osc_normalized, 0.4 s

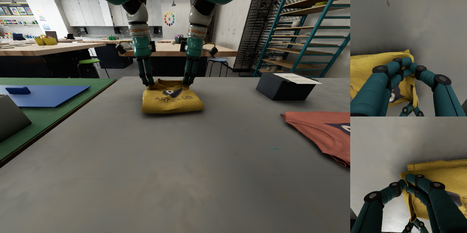R 659 -47 45, 2 14 -99, -100 -4 -3, 0, tips 0 -11 144, 12 2 146, -12 1 146. L 642 100 47, 2 -7 -100, 100 1 2, 0, tips 0 9 145, 12 -2 146, -12 0 147. Base. Head 0 35. Camera 192 0 197, 82 0 -57, 0 -100 0

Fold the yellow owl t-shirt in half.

[0.033, 0.002, -0.034, 0.002, -0.018, -0.012, 1.00, 0.000, 0.000, 0.000, 0.000, 0.000, 0.000, 0.000, 0.000, 0.000, 0.029, -0.001, -0.034, -0.001, -0.019, -0.003, 1.00, 0.000, 0.000, 0.000, 0.000, 0.000, 0.000, 0.000, 0.000, 0.000, 0.000, 0.000, 0.000, 0.000, 0.000]
